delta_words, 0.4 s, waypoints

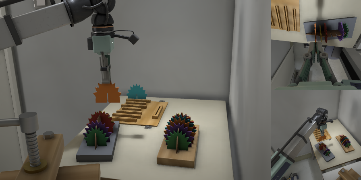R -98 214 859, 0 100 0, -10 0 -100, 2. Base. Camera 401, -1 28 96, 100 3 0

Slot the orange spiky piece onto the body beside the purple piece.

R left 23 down 6 near 78 ccw 3 close 2 B500500500
